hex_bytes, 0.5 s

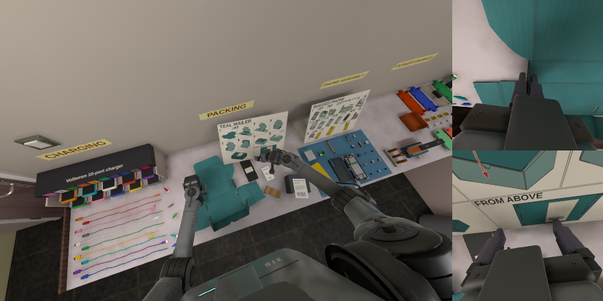R 248 954 331, -10 93 36, 96 0 28, 94. L -150 957 71, 9 96 -25, 97 -3 23, 10. Base. Head -20 69. Camera 1847, 0 93 36, 100 0 0

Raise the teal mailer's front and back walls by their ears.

80080080080080080000A800800800800800800FFF800800800800800
